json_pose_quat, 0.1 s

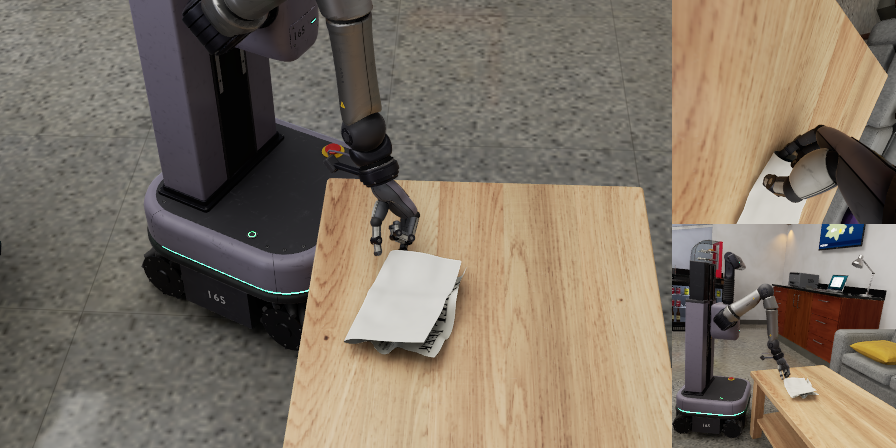R 435 -254 459, 18 -73 -65, 58 62 -53, 15, tips 13 23 104, 12 65 106, 5 37 62, -8 34 56. Camera 1108 -1379 1699, -42 61 -67, 85 53 -5
{"arm": {"position": [0.435, -0.254, 0.459], "rotation": [0.205, 0.247, 0.875, -0.362], "gripper": 0.015, "thumb": [0.013, 0.023, 0.104], "index": [0.012, 0.065, 0.106], "middle": [0.005, 0.037, 0.062], "ring": [-0.008, 0.034, 0.056]}}

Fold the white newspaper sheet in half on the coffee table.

{"arm": {"position": [0.439, -0.230, 0.472], "rotation": [0.204, 0.302, 0.882, -0.299], "gripper": 0.011, "index": [0.012, 0.056, 0.105], "middle": [0.005, 0.037, 0.063]}}
